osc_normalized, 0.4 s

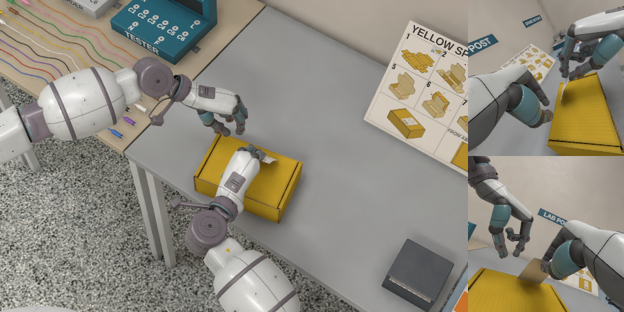R 833 -21 163, 77 2 -64, 63 -17 76, 0, tips 22 52 152, 25 67 154, 9 56 78. L 894 66 149, 13 -29 -95, -43 85 -31, 3, tips 21 -42 153, 24 -75 155, 9 -55 93. Base. Camera 59 -357 1483, 48 24 -84, 45 -90 0

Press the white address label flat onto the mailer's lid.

[-0.095, -0.005, -0.214, 0.006, -0.150, -0.005, 0.99, 0.000, 0.000, 0.000, 0.000, 0.000, 0.000, 0.000, 0.000, 0.000, 0.019, -0.363, -0.107, -0.316, -0.164, -0.004, 0.97, 0.000, 0.000, 0.000, 0.000, 0.000, 0.000, 0.000, 0.000, 0.000, 0.000, 0.000, 0.000]
